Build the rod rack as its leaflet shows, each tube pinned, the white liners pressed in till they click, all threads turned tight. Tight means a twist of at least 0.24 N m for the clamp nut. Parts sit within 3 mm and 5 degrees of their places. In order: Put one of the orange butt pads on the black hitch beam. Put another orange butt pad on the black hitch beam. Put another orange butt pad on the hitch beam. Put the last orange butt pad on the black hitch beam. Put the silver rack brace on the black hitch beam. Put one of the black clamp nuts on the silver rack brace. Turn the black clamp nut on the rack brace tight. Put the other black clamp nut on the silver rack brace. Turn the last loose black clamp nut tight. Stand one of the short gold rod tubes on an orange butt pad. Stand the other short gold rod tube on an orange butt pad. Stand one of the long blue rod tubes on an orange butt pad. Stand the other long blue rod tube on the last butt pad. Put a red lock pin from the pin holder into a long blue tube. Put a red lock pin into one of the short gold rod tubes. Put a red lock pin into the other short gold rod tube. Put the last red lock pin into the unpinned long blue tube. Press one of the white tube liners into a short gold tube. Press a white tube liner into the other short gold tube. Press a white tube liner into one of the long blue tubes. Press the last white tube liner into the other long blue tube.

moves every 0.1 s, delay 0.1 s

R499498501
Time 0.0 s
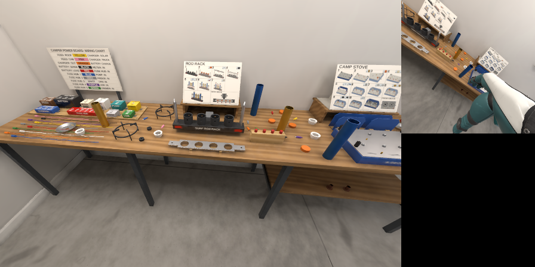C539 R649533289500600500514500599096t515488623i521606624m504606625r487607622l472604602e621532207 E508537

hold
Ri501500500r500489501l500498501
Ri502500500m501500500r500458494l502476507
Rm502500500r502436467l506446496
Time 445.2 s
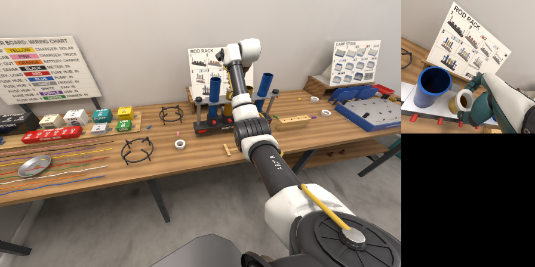C544 R541590428500600502504498600048t515513624i524576625m507576625r490543556l478542551e540580334 E472542

R499499499499500500500
hold
hold
hold
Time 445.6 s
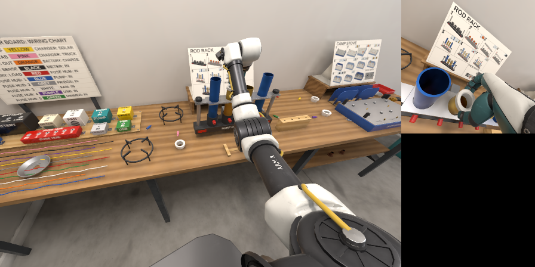C544 R541589428499600501504499600048t515513624i524576625m506576625r490543556l478542551e540580333 E472542

hold
R500498498
hold
hold
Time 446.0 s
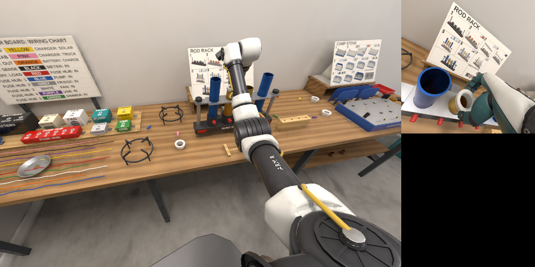C544 R541589428499600501504499600048t515513624i524576625m506576625r490543556l478542551e540580333 E472542

R499498498
hold
hold
R500498498
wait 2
Rt501526495i499487498m500487497
R499499498t500506500i500497500m500497500
R499500498499500499500t500498500i500502500m500501500
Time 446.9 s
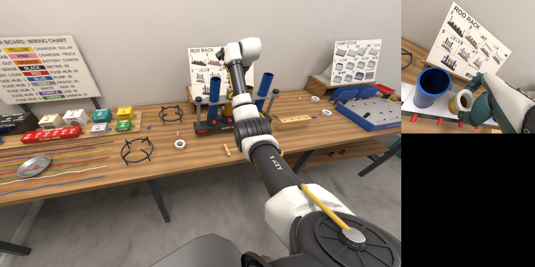C544 R541589427500600501504499600048t515513624i524576625m506576625r490543556l478542551e540580333 E472542

Rt500497500i500504500m500503500
Rt500494499i500507500m500507500r500500501l500500501
Rt500488499i500515500m500516500r500499504l500498504
Rt500491500i500510500m500513500r500497505l500499503
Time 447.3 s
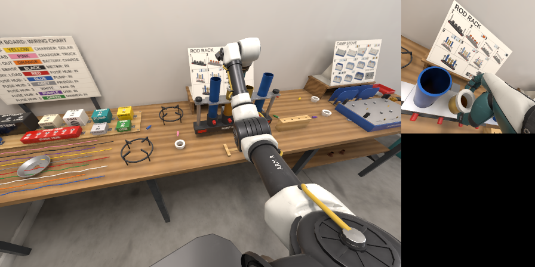C544 R541590427500600500504500600058t515508624i524582625m506581625r490543556l478542551e539580333 E472542

Rt500496500m500507500r500498506l501498505
Rt500501500r500499503l500500503
R500498498r500500502l500500503
Rt500502500r500500502l500500502
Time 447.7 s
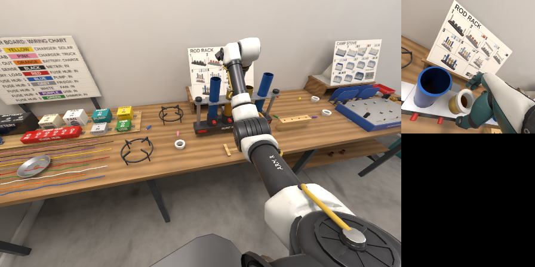C544 R541590427500600500504500600074t515502624i524590625m506591625r490540562l478540556e539580333 E472542

R500498498
Rr500500502l501500501
Rr500500502l501500501
R499494498r500500502
R500482498
R500471493500499500500l500499501
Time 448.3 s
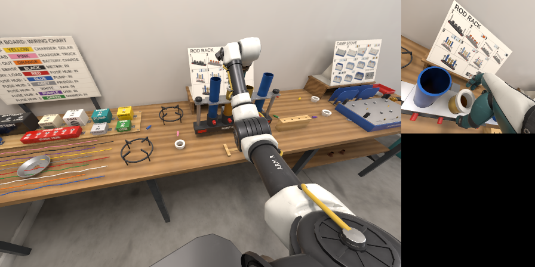C544 R541589427500600500504500600072t515503624i524590625m506591625r490540566l479540559e539580333 E472542

R502467477500495500500
R502473461500491500500
R499485448500488500500
R493496443499486500500
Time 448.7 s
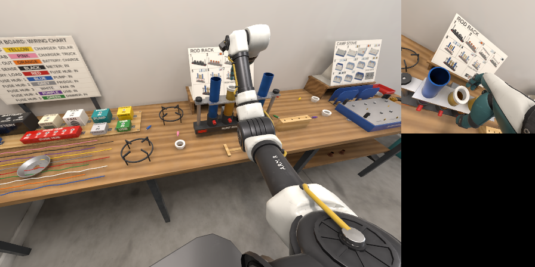C544 R542578418500600501496499600072t515503624i524590625m506591625r490540566l478539560e542580333 E472542

R484507443499485500500
R476515447499485500500
R468522453499485500500
R463527459498485500500
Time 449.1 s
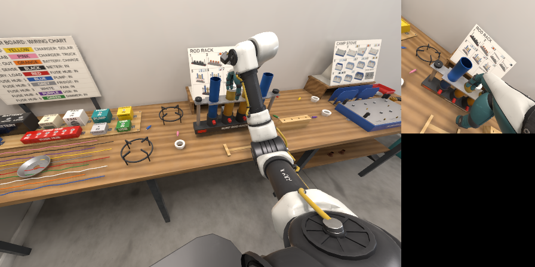C544 R535582398501600501477499597072t515503624i524590625m506591625r490540566l478539560e554593326 E472542

R459531466498485500500
R457534471498485500500
R456536476499485501500
R456536481500485501500
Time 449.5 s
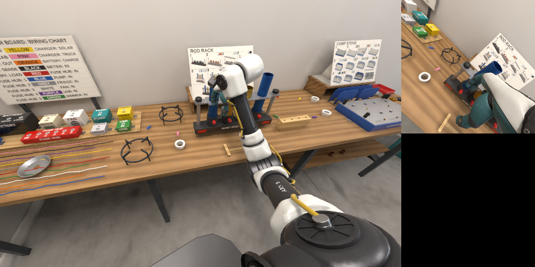C544 R520594385501600500459501591072t515503624i524590625m506591625r490540566l478539560e553605318 E472542

R456538485500485500500
R456538489500486500500
R455540493499486500500
R455540497500486500500
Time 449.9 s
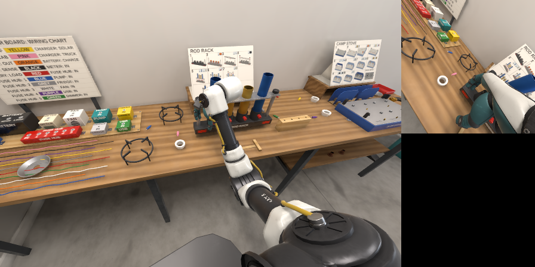C544 R503610380501600500442501581072t515503624i524590625m506591625r490540566l478539560e540616310 E472542

R456541501500485500500
R458540505500486500500
R460540511500486500500
R462539518501486500500
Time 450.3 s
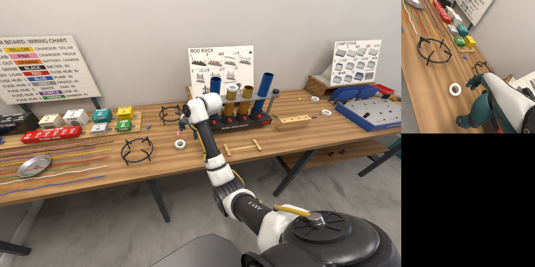C544 R487626382501600499427502569072t515503624i524590625m506591625r490540566l478539560e526620304 E472542

R466537527501485500500
R473531529501487500500
R486517520
R495505507501497501500
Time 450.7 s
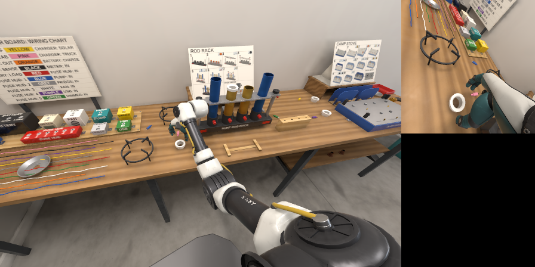C544 R475640391502600499416502554072t515503624i524590625m506591625r490540566l478539560e518615307 E472542

hold
hold
hold
hold
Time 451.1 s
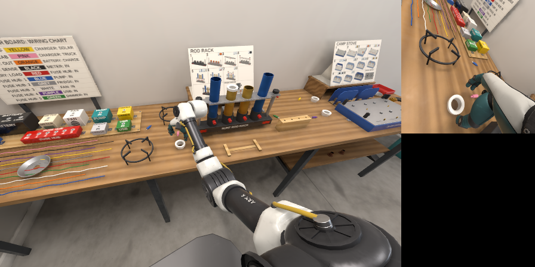C544 R474641392501600500415501553072t515503624i524590625m506591625r490540566l478539560e517613309 E472542

R500499500
R500499501
hold
hold
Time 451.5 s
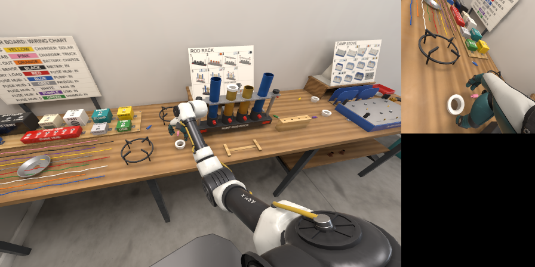C544 R475641393501600500415501553072t515503624i524590625m506591625r490540566l478539560e517613309 E472542

hold
R500517498
R500534497500501501500
R501541496
R500529498
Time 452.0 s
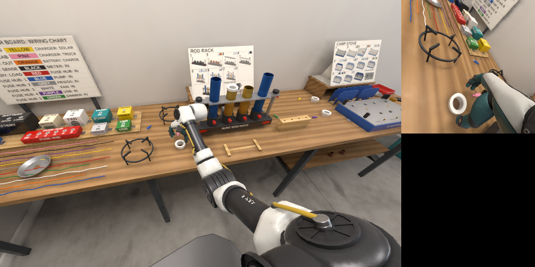C544 R475648392501600500415501553072t515503624i524590625m506591625r490540566l478539560e518615307 E472542

R500515498
hold
hold
R500498499
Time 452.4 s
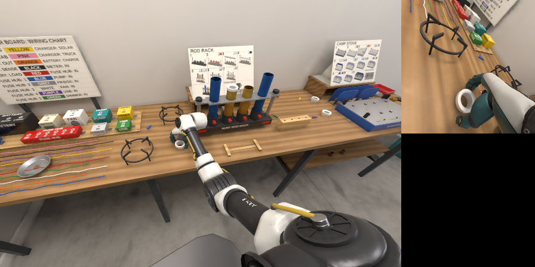C544 R475656392500600500416500554072t515503624i524590625m506591625r490540566l478539560e519616306 E472542

hold
Rt500506500i500495500m500495500
hold
Rt500506500i500495500m500495500
Rt500505500i500495500m500495500
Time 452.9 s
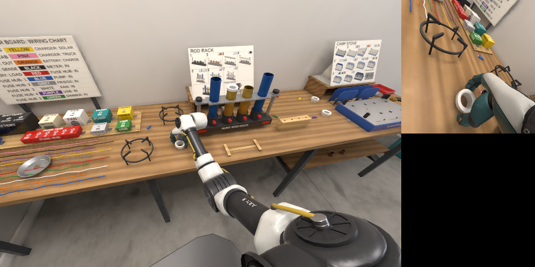C544 R475656392500600500416500554062t515509624i524586625m506586625r490540566l478539560e519616306 E472542

Rt500505500i500495500m500495500
Ri500495500m501495500
Rt500504500i500495500m501495500
Rt500504500i500495500m500495500
Rt500500501i500499500m500499500
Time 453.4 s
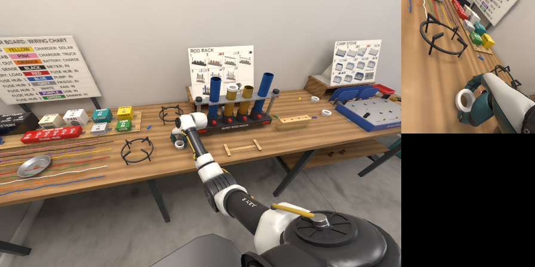C544 R475656392500600500416500554053t515513624i524580625m507581625r490540566l478539560e519616306 E472542

Rt501514498i499494499m500494498r500500499l500500499
Rt502529494i498488498m500488497r500500497l501500497
Rt503539489i498482497m499483495
R499489499t503536490r500500497l501501497
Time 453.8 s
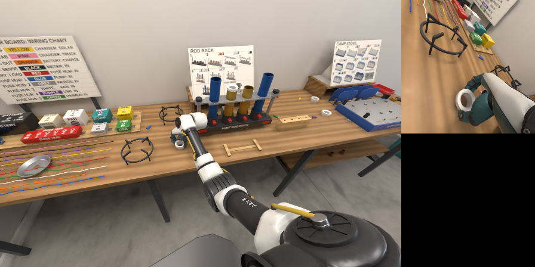C544 R475656392500600500416500554049t515515624i524579625m506579625r490540564l479539558e519616306 E472542

R500473499t503537489i498479496m500480494r500500497l501501497
R502457495500502500500
R508451487500505500500r500500497l500500498
R515449481500509500500i498480496m500481495r500501497l500500498
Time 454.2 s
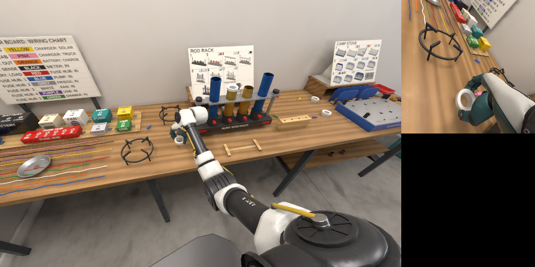C544 R475648392500600500416500554048t515516624i524578625m506579625r490540561l479540555e519615306 E472542

R524449480500511500500
R531451485500513500500t502537489r500501498l500501498
R537452491499513500500
R540455497499513500500r500501498
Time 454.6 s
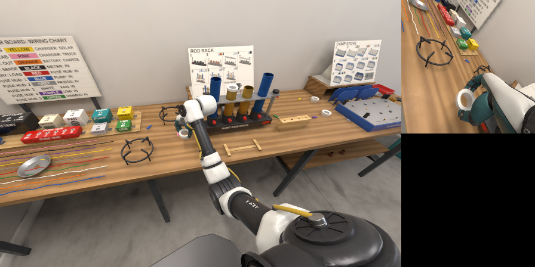C544 R485627385500600501426499567048t515516624i524578625m506579625r490541558l479540552e523618305 E472542

R542456502499513499500
R543458505499513499500t503537489r500501499l500501499
R544458508500513500500
R545460510500514500500r499501499
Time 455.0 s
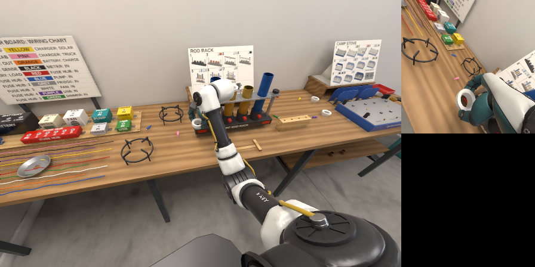C544 R499612386500600500437500578048t515516624i525578625m506579625r490542557l478541552e534615311 E472542

R545462513500513500500
R545463515500513500500
R546465517500513500500
R546466519500513499500
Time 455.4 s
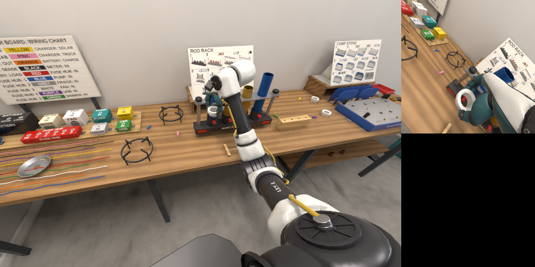C544 R519596392500600500454500589048t515516624i525578625m506579625r490542556l478542551e548606318 E472542

R546467521500513499500
R545468523500513500500
R545469525500514500500
R544472527501513500500
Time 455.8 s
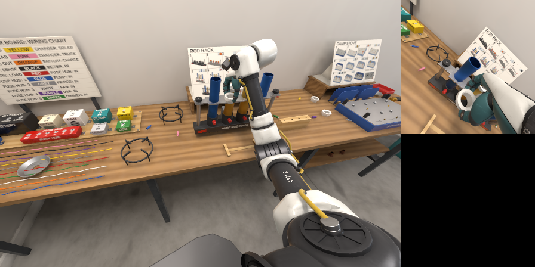C544 R535586400500600499468501595048t515516624i525578625m506579625r490542556l478542551e557594324 E472542

R544474530501513499500
R542477533501513499500
R539480537501513499500
R531486537501512499500t504537489r500501500
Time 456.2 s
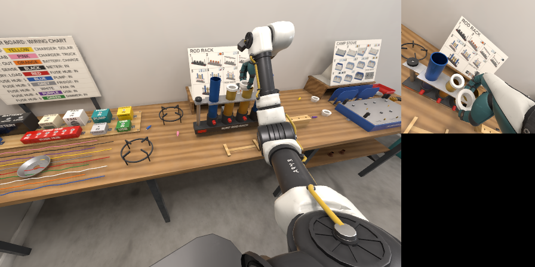C544 R554576414499600499487501599048t515516624i525578625m506579625r490542556l478542551e557582330 E472542

R520493534501510499500
R511499530501508499500
R507502528501507499500
R504502521501506499500
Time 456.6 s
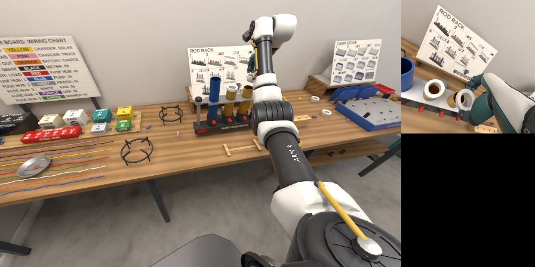C544 R562574427499600499500501600048t515516624i525578625m506579625r490543556l478542551e550566335 E472542

R501500511
hold
hold
hold
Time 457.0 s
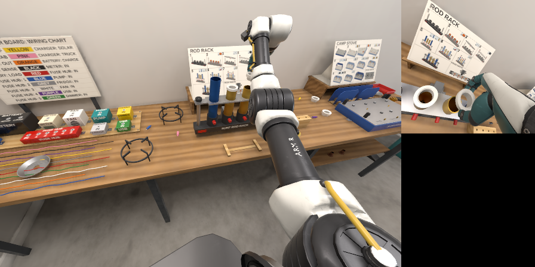C544 R563574432500600499505501600048t515516624i525578625m506579625r490543556l478542551e546557336 E472542

hold
hold
R499498496
R499498495
hold
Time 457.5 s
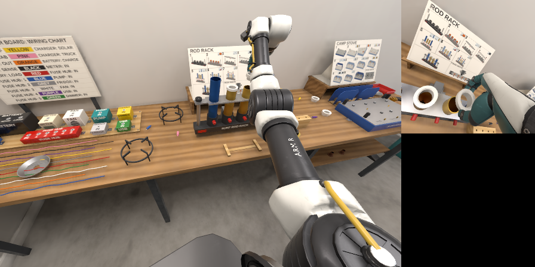C544 R563574432500600500504500600048t515516624i525578625m506579625r490543556l478542551e546558336 E472542

R499498497
hold
hold
R499512498
R498525498
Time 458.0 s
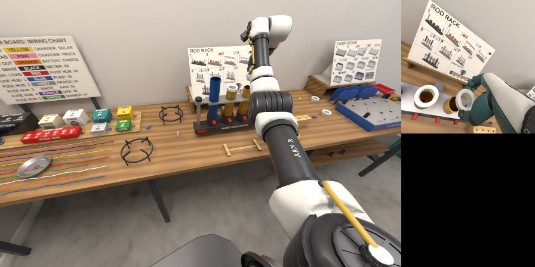C544 R563575431500600500504500600048t515516624i525578625m506579625r490543556l478542551e546559336 E472542

R499529498
R499520498
R500512498
R499507497
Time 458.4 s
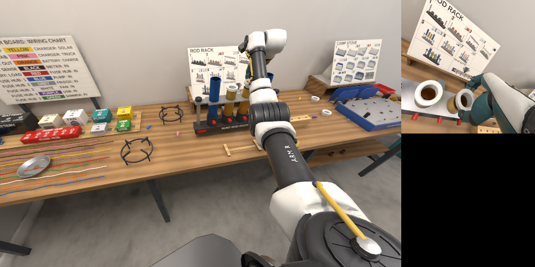C544 R563585431500600500504500600048t515516624i525578625m506579625r490543556l478542551e548567335 E472542

R499502497
hold
hold
hold
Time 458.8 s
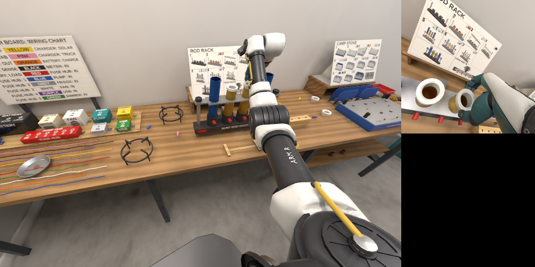C544 R562587431500600500504500600048t515516624i525578625m506579625r490543556l478542551e549569335 E472542

hold
hold
R500497498
hold
hold
R500498498
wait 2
